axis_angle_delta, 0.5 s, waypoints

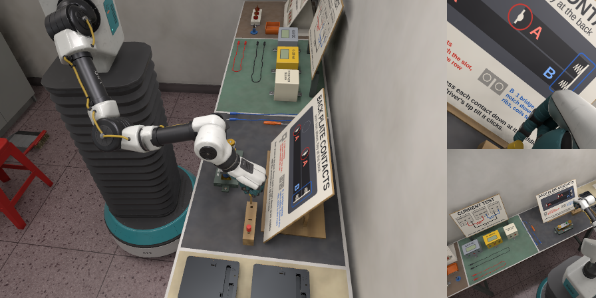R 530 -499 119, 0 0 -100, 99 -12 0, 2, tips 15 33 124, 16 58 126, 7 44 64, -10 41 58, -22 41 53. Base. Camera 505 -1077 877, -6 70 -71, 100 3 -5

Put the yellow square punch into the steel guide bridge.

position: -1.7 4.4 5.7; rotation: -0.36 -0.93 0.00 6.7; gripper: 0.0; thumb: 0.1 0.8 -0.3; index: 0.2 -0.8 -0.2; middle: 0.0 0.0 0.1; ring: 0.0 0.0 0.1; little: 0.1 0.0 0.0
base: 0.0 0.0 0.0
